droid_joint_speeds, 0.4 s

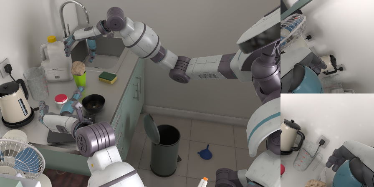R joints 85 33 -16 98 38 -81 11, 911 -293 966, 30 7 -95, 94 17 31, 86, tips 21 5 153, 30 111 155, 6 111 154. L joints 74 44 -25 121 50 -50 123, 798 106 1040, 34 -94 0, -87 -32 39, 119, tips 21 13 152, 30 -130 154, 6 -130 154. Torso joints 279. Camera 392 726 1599, 17 -77 -61, -98 -21 0

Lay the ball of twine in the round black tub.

[-0.12, -0.03, -0.02, -0.04, -0.09, 0.15, 0.01, 0.36, 0.001, 0.003, 0.000, 0.000, -0.007, 0.000, 0.000, -0.007, 0.000, 0.00, 0.00, 0.00, 0.00, 0.00, 0.00, 0.00, 0.00, 0.000, 0.000, 0.000, 0.000, 0.000, 0.000, 0.000, 0.000, 0.000, 0.000]
